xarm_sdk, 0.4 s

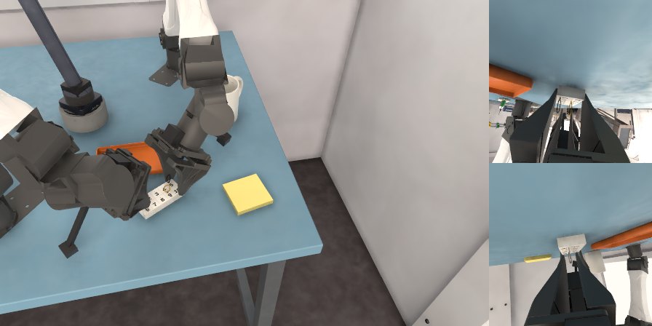R 282 -159 36, 14 78 -61, -98 19 1, 17. L 304 -78 16, -23 -63 -74, 94 -34 0, 39. Camera 633 -490 622, -28 63 -72, 89 45 4
right.set_servo_cartesian([282.4, -158.8, 35.9, 179.1, 52.5, -101.5])
right.set_gripper_position(197)
left.set_servo_cartesian([304.4, -78.3, 16.4, 179.8, 42.3, 70.2])
left.set_gripper_position(446)

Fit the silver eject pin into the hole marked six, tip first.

right.set_servo_cartesian([267.5, -186.1, 65.7, 179.8, 52.8, -101.0])
left.set_servo_cartesian([304.2, -78.2, 16.7, 180.1, 42.3, 70.6])
left.set_gripper_position(684)
